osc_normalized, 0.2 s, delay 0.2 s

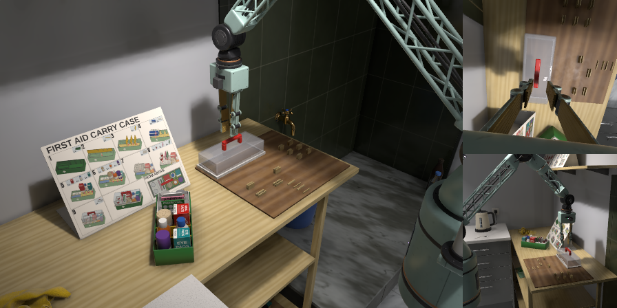R 827 136 169, -1 2 -100, -100 4 1, 39. Camera -123 1015 847, 62 -58 -52, -69 -73 0

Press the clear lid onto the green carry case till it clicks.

[0.008, -0.018, -0.045, 0.002, -0.004, 0.003, 0.56]
